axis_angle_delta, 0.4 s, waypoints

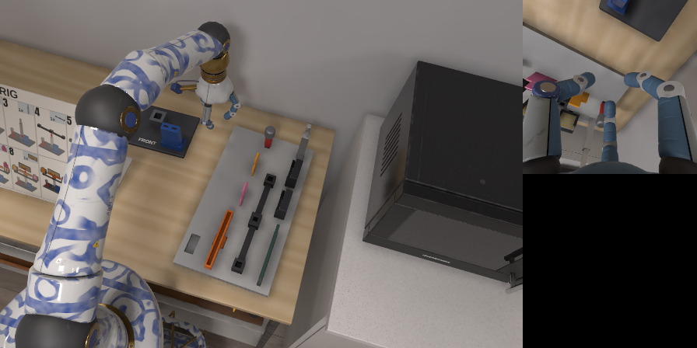R 663 -40 155, -3 -1 -100, 100 -8 -3, 44, tips 0 -30 147, 26 15 146, -26 15 146. Base. Camera 40 -267 1018, 49 6 -87, 26 -96 8

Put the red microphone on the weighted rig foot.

position: 0.0 -0.1 0.0; rotation: 0.99 0.10 0.02 0.1; gripper: 4.4; thumb: 0.0 0.0 0.1; index: 0.0 0.0 0.0; middle: 0.0 0.0 0.0
base: 1.7 -8.1 0.0
